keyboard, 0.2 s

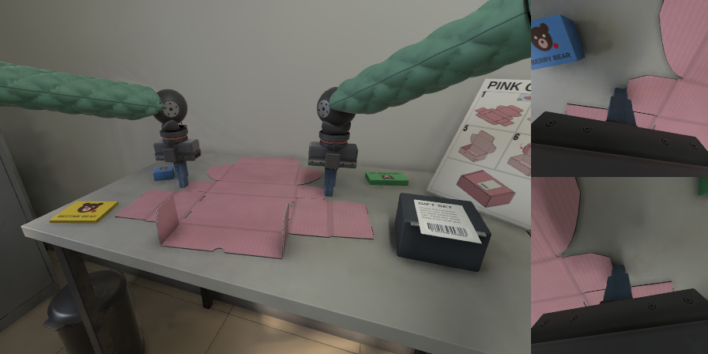R 151 309 632, -3 100 1, 98 3 -20, 0. L -240 309 709, 3 100 -1, 98 -3 -20, 0. Base. Camera 321, -1 39 92, 100 3 0

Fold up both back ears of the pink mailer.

R> a1 r2 w1 L> d1 r3 w1
